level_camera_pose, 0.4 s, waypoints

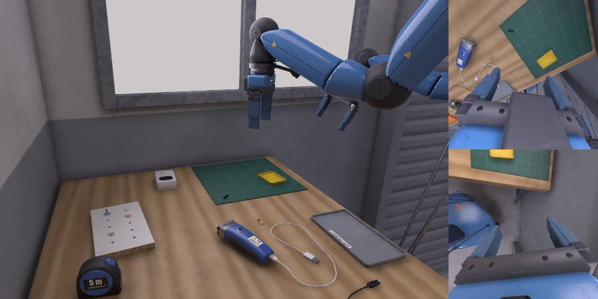R 378 262 1080, -39 92 5, -53 -27 80, 94. L 101 207 845, 0 100 0, 41 0 91, 94. Base. Camera 432, 0 33 94, 100 -1 0
R594565520461592505447473580094 L525552461500600500541500591094 B500500500

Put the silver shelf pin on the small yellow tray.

B543520423
